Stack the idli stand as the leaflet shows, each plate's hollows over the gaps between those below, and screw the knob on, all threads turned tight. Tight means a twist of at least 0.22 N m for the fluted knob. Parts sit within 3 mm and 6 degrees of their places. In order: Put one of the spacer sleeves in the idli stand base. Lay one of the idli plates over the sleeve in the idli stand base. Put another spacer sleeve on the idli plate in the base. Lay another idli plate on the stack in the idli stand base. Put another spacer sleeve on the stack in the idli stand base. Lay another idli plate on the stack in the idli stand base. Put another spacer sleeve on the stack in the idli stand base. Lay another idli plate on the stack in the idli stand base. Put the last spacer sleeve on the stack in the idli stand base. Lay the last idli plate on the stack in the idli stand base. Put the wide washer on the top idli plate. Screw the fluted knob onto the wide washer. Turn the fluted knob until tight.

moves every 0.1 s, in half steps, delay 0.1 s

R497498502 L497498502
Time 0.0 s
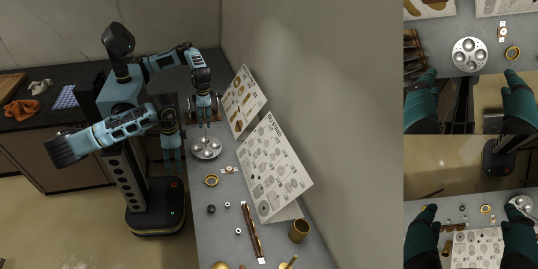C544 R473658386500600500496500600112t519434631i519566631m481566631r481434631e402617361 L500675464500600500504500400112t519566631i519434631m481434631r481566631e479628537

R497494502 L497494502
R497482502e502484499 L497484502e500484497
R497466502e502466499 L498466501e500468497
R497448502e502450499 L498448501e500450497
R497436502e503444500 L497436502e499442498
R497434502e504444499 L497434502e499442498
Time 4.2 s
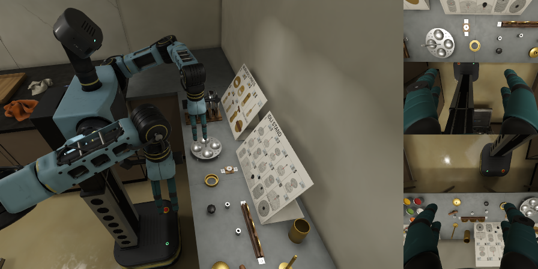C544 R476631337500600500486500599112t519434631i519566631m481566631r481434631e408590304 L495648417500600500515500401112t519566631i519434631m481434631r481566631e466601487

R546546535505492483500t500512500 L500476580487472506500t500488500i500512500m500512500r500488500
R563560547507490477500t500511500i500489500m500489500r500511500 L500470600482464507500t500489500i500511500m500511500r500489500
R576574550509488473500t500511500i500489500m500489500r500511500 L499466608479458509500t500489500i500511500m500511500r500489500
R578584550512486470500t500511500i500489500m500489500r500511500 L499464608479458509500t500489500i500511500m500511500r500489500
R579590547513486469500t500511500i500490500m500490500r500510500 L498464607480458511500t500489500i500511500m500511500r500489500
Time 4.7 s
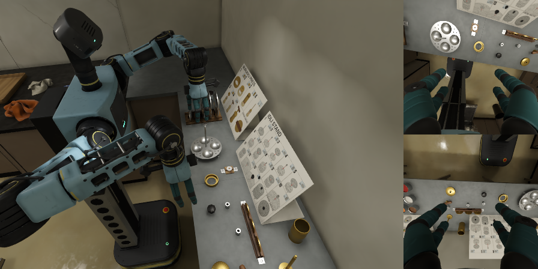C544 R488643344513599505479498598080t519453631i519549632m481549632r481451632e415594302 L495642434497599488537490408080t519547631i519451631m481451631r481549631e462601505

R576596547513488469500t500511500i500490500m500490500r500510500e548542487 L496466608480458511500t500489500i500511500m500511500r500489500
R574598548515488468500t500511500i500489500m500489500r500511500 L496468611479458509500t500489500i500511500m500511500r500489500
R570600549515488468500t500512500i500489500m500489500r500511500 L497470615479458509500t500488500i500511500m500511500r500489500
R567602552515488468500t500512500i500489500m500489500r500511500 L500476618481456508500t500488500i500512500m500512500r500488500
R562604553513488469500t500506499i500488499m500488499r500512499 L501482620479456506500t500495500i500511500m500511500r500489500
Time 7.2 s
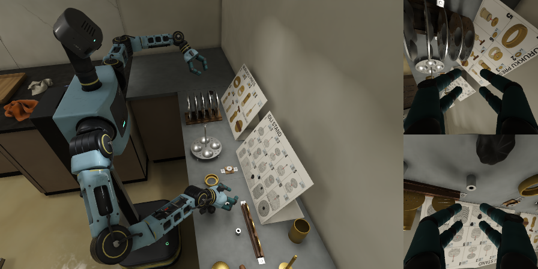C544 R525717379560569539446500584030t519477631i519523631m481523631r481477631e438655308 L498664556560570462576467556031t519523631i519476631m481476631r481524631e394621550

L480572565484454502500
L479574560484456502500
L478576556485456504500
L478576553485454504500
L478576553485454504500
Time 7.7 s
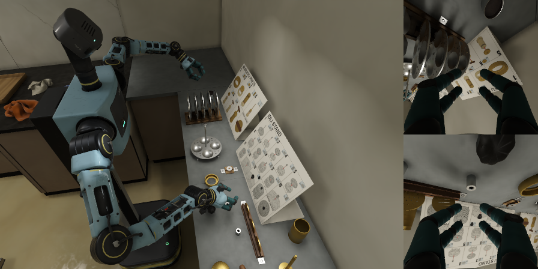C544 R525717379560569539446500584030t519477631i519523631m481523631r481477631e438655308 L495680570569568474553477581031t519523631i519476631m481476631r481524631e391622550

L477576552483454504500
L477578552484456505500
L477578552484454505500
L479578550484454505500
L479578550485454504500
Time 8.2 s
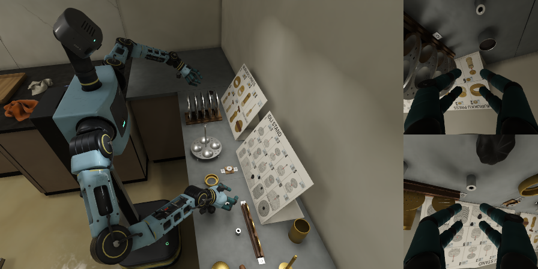C544 R525717379560569539446500584030t519477631i519523631m481523631r481477631e438655308 L490697582572568490523490597031t519523631i519476631m481476631r481524631e394624550

L479578547485458504500
L481580541487462503500
L487572528491474502500
L494560512e537522496
L498536501
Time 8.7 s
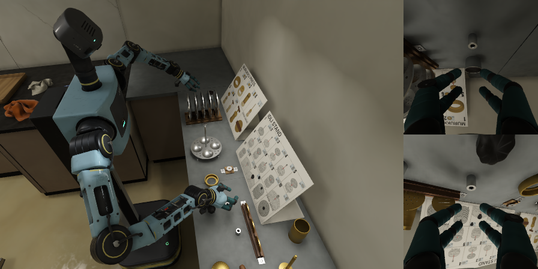C544 R525717379560570539446500584030t519477631i519523631m481523631r481477631e438655308 L487714592572569502497500600031t519523631i519476631m481476631r481524631e401629550

hold
hold
hold
hold
hold
L499498498
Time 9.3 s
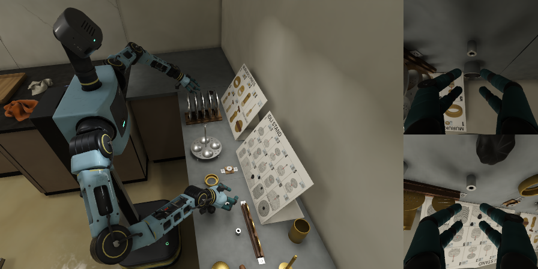C544 R525717379560569539446500584030t519477631i519523631m481523631r481477631e438655308 L487717592572569503496500600031t519523631i519476631m481476631r481524631e404630550

L498496497
R498498497
hold
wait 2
L500514500500506500500
L501532502500512500500
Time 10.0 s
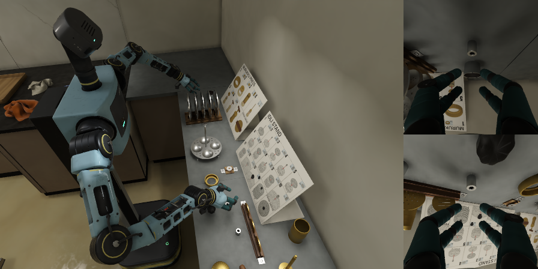C544 R525717378560569539446500584030t519477631i519523631m481523631r481477631e438654308 L487717592572569503496500600031t519523631i519476631m481476631r481524631e404630550

R499500498 L502548503500514500500
L504554502500514500500
L502548499
L499540498
L498524497
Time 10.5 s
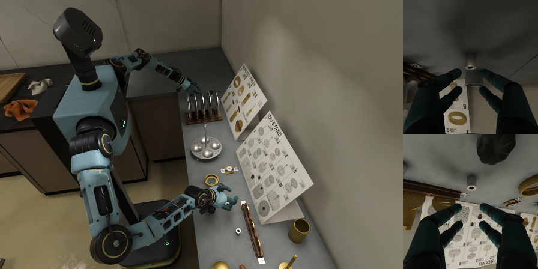C544 R525717378560570539446500584030t519477631i519523631m481523631r481477631e438654308 L488726592572569496505501600031t519523631i519476631m481476631r481524631e413639547

hold
hold
hold
Lt500494500i500507500m500507500r500493500
Lt500496499i500503499m500503499r500497499
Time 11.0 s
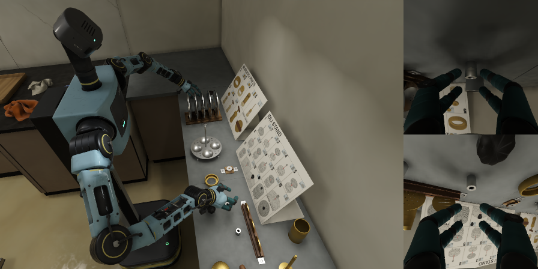C544 R525717378560569539446500584030t519477631i519523631m481523631r481477631e438654308 L487729592572569496505500600031t519523631i519476631m481476631r481524631e414642545

Lt500494499i500509498m500509498r500491498
Lt500495500i500506500m500506500r500494500
Li500504500m500504500r500496500
Lt500496501i500500501m500503501r500497501
Lt500501500i500498500m500504500r500496500
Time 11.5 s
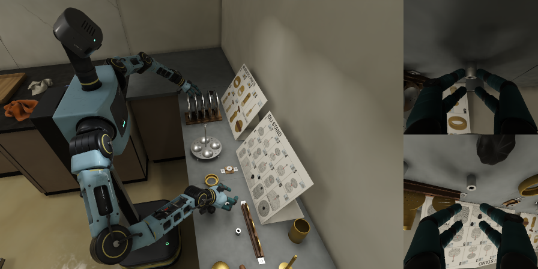C544 R525717378560569539446500584030t519477631i519523631m481523631r481477631e438654308 L487729592572569496505500600016t519516631i519484631m481485631r481515631e414642545

Lt500496498i500507498m500505498r500495498
Lt500493497i500514495m500510496r500490496
Lt500489496i500518493m500513494r500487494
L497494500
L497478500t500489496
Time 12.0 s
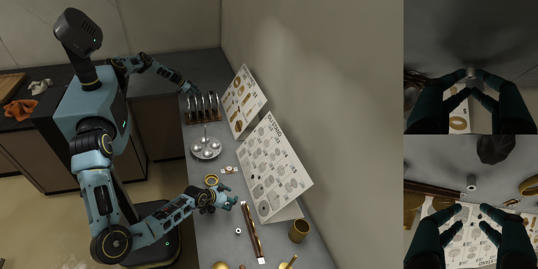C544 R525717378560569539446500584030t519477631i519523631m481523631r481477631e438654308 L488729592572570496505500600013t519515631i519485631m481494628r481506628e414642545

L498458497500502500500
L502434486500506500500r500493497
L505418471500512500500
L510406448499522498500
L515398429500530497500
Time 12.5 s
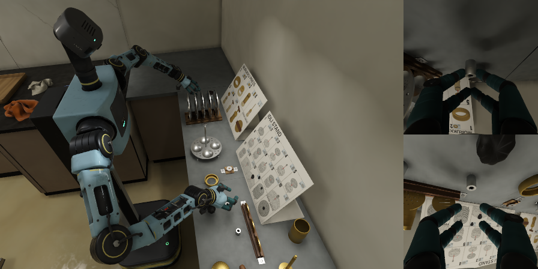C544 R525717378560569539446500584030t519477631i519523631m481523631r481477631e438654308 L488719590571570494509500600013t519514631i519485631m481494628r481506628e409634549

L519394418499536496500
L521392414498538497500
L521392414498538497500
L520392413498538497500
L519394408499538498500
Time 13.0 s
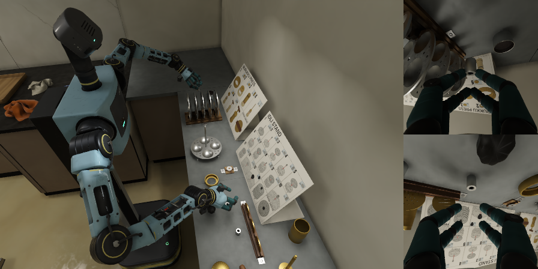C544 R525717378560569539446500584030t519477631i519523631m481523631r481477631e438654308 L492696572569568476533500594013t519514631i519485631m481494628r481506628e397625550

L518400404499540498500
L517408397499538498500
L514418389499538498500
L511432379497536500500
L506444373498534501500
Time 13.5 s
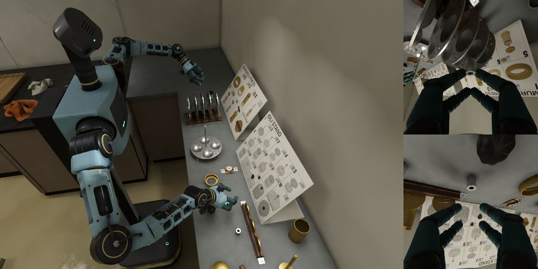C544 R525717378560569539446500584030t519477631i519523631m481523631r481477631e438654308 L496677551561568458557499582013t519514631i519485631m481494628r481506628e392622550

L504458367498532501500
L501470364500532503500
L500480362500532503500
L501488361500534503500
L503492359500536503500
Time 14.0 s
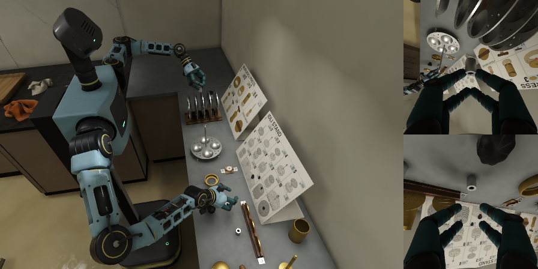C544 R525717378560569539446500584030t519477631i519523631m481523631r481477631e438654308 L497669522548569446575500567013t519514631i519485631m481494628r481506628e394621550

L504498361500538503500
Re499500498 L507502361500542500500e576502498
L509506364500544500500e587498494
L510508369502546499500
L513512375500546500500
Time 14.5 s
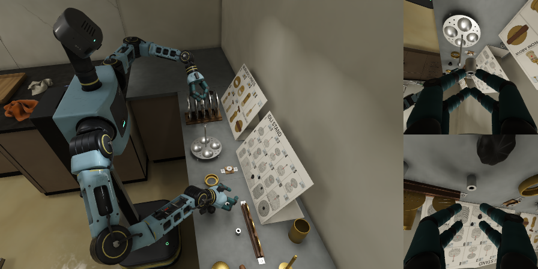C544 R525717378560569539446500584030t519477631i519523631m481523631r481477631e438654308 L498670493529569434591501542013t519514631i519485631m481494628r481506628e407622550

L514514376500546500500
L515516381499544498500
L512518396500538497500
L508522417500532497500
L503530449
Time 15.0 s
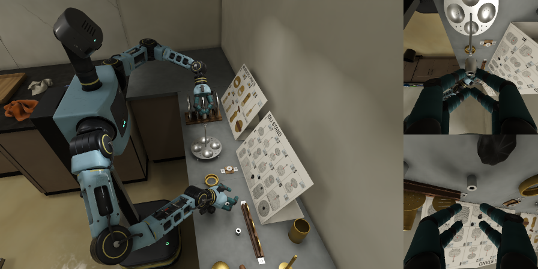C544 R525717378560570539446500584030t519477631i519523631m481523631r481477631e438654308 L501673467507570429599500510013t519514631i519485631m481494628r481506628e429624544

L498534476
L498524494500502500500
hold
L498502501
hold
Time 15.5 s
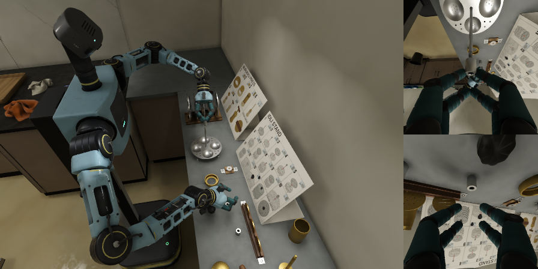C544 R525717378560569539446500584030t519477631i519523631m481523631r481477631e438654308 L502679463502570428600500504013t519514631i519485631m481494628r481506628e435626541

L497500500
hold
hold
L497500502
L495500504
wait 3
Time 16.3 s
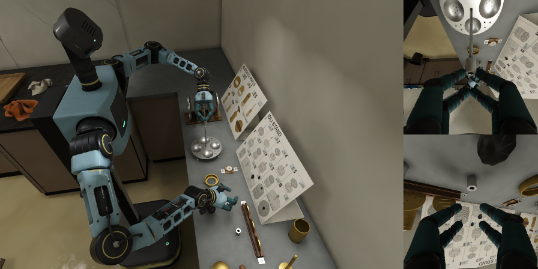C544 R525717378560569539446500584030t519477631i519523631m481523631r481477631e438654308 L501679463503570428600500504013t519514631i519485631m481494628r481506628e435626541

hold
L498500501
L498502504
L498504507
L498506504
L497506502
L497506500
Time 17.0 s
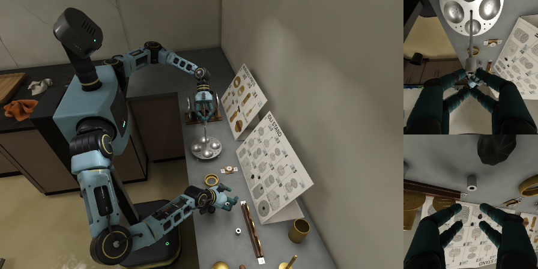C544 R525717378560569539446500584030t519477631i519523631m481523631r481477631e438654308 L501680464503570428600500504013t519514631i519485631m481494628r481506628e434627541

L497506500
L497506500
L497508500
L498506501
L498504501
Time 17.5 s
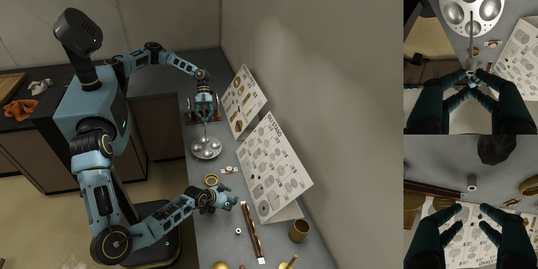C544 R525717378560569539446500584030t519477631i519523631m481523631r481477631e438654308 L501681464502570428600500504013t519514631i519485631m481494628r481506628e435627541

hold
hold
L497518500
L497538500e505508496
L498560501e509516493
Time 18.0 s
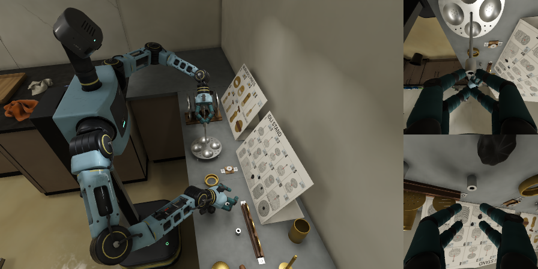C544 R525717378560569539446500584030t519477631i519523631m481523631r481477631e438654308 L501683464503570428600500504013t518514631i519485631m481494628r481506628e435628541

L498570501
L498576501
L496578501
L497580502
L496580501
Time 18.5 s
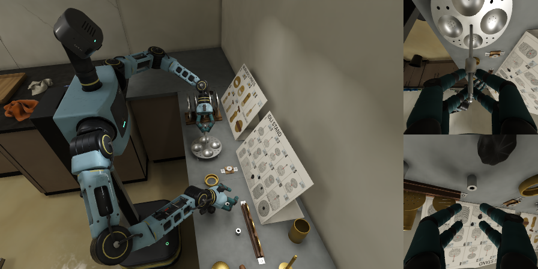C544 R525717378560569539446500584030t519477631i519523631m481523631r481477631e438654308 L501699464502569428600501504013t519514631i519485631m481494628r481506628e437633539

L497580500
L497578500
L497572500
L497562500
L497546500
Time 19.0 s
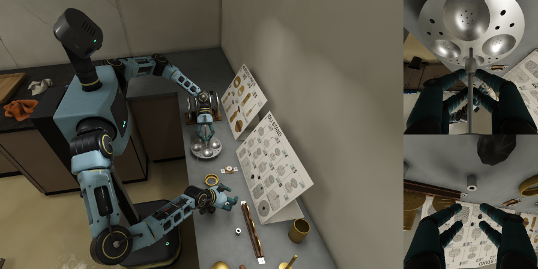C544 R525717378560570539446500584030t519477631i519523631m481523631r481477631e438654308 L501716464502569428600501504013t519514631i519485631m481494628r481506628e439641535

L496530501
L498514501
Li500517493
L498502501
hold
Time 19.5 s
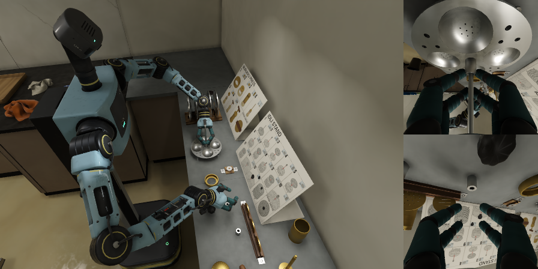C544 R525717378560569539446500584030t519477631i519523631m481523631r481477631e438654308 L501721464503570428600500504013t518514631i519485631m481494628r481506628e440644533

hold
L498500501
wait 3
Lt500494498i500511496m500505498r500496498
Lt500499500i500502500m500501500r500499500
Lt500502500i500498500m500498500r500502500
Lt500504500i500496500m500496500r500504500
Lt500508500i500492500m500490501r500510501
Lt500508500i500492500m500488502r500512502
Lt500504500i500496500m500489502r500511502
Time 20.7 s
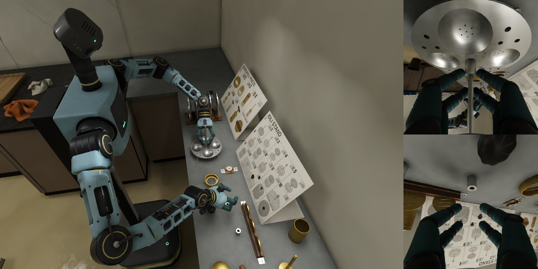C544 R525717378560569539446500584030t519477631i519523631m481523631r481477631e438654308 L501721464503570428600500504022t518519631i519481631m481490628r481510628e440644533

Lt500501500m500492502r500508502
L498494507m500495501r500505501
L497486522r500503501
L495474542m500498500
L495462561
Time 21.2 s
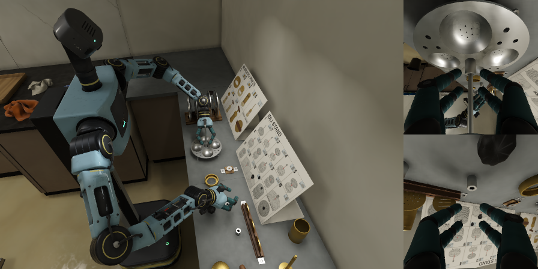C544 R525717378560569539446500584030t519477631i519523631m481523631r481477631e438654308 L501720465503570428600500504031t518523631i519476631m481478631r481522631e440644533

L491444569r500501500
L486422565502502499500
L478402556503502500500
L473384547506504501500
L469378545507504502500
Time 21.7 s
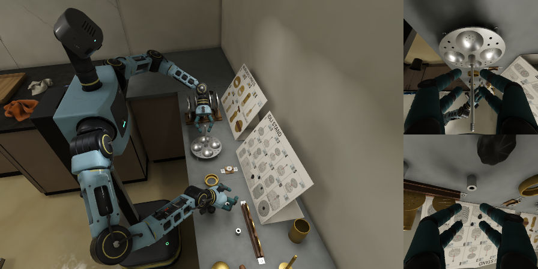C544 R525717378560569539446500584030t519477631i519523631m481523631r481477631e438654308 L499707478503570429600499504031t518523631i519476631m481477631r481523631e432637541

L467378552510504503500
L462388564512502503500
L459404584518498503500
L456424599524496504500
L455446613531494503500
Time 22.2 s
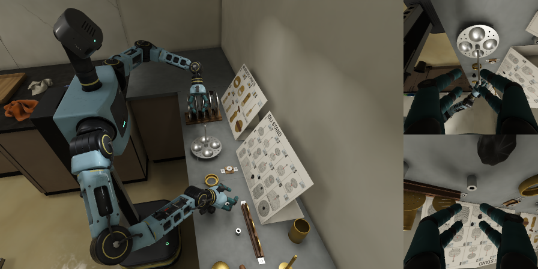C544 R525717378560569539446500584030t519477631i519523631m481523631r481477631e438654308 L492683491502576435600500503031t518523631i519477631m481477631r481523631e419626548

L454464619535494503500
L455482623539492504500
L455498623542492505500
L457512619545492505500
L457522613545494505500
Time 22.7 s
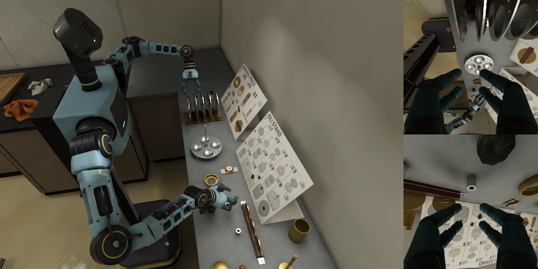C544 R525717378560569539446500584030t519477631i519523631m481523631r481477631e438654308 L483676516504590456600500509031t518523631i519477631m481477631r481523631e405622550

L461528605545494505500
L467534590539494504500
L478538559528496503500
L488536530
L495526509
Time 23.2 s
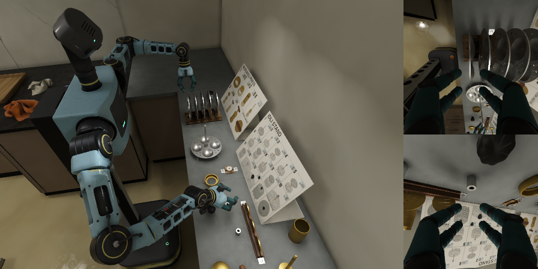C544 R525717378560569539446500584030t519477631i519523631m481523631r481477631e438654308 L476682538503599484599499514031t518523631i519477631m481477631r481523631e398622550

hold
hold
hold
hold
hold
L499498498
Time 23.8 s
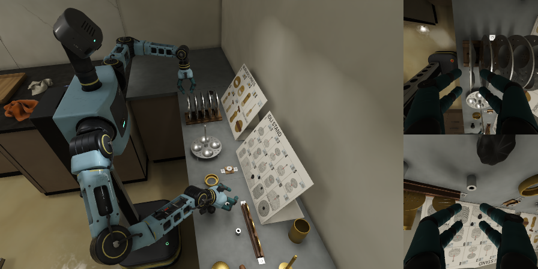C544 R525717378560569539446500584030t519477631i519523631m481523631r481477631e438654308 L475686540502599486599499514031t518523631i519477631m481477631r481523631e398622550

L499498496
hold
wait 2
L499506498500500503500t500497500i500504500m500503500r500496500
L500514497t500495500i500505500m500504500r500495500
L500522497499500506500i500505500m500504500r500495500
